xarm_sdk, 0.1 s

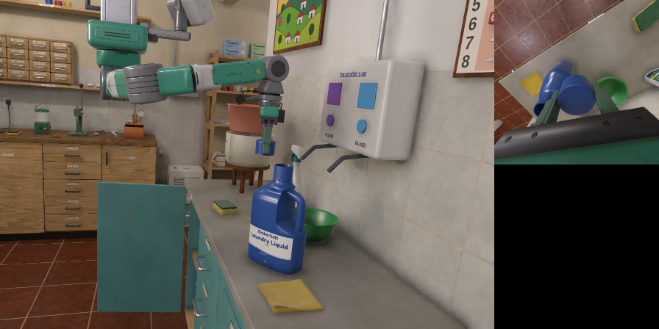R 426 -352 1154, 0 0 -100, 27 96 0, 57. Base. Camera 78 -1353 1311, 28 94 -20, 96 -27 8
arm.set_servo_cartesian([426.1, -351.6, 1154.4, 179.9, -0.1, 164.6])
arm.set_gripper_position(441)
base.move(0.0, 0.0, 0.0)

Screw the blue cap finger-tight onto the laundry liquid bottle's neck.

arm.set_servo_cartesian([437.5, -393.4, 1181.4, 180.4, 0.0, 159.1])
arm.set_gripper_position(365)
base.move(0.0, -0.1, 0.0)
